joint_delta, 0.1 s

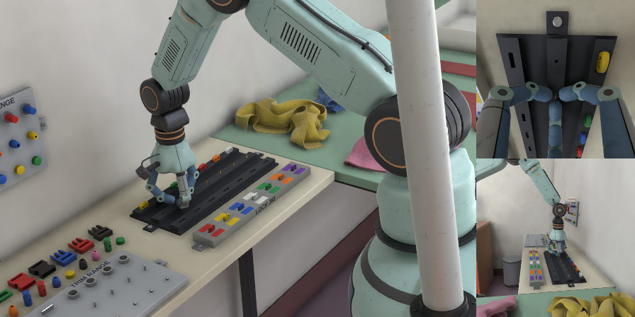R joints 22 47 90 5 35 20, 491 -212 16, 0 0 -100, 69 -72 0, 12, tips 0 -14 133, 12 7 133, -12 7 133. Torso joints 277. Base. Camera -176 1067 855, 34 -82 -46, -94 -34 -7

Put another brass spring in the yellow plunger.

R500500501500499500498t500503500i498498500m502499500
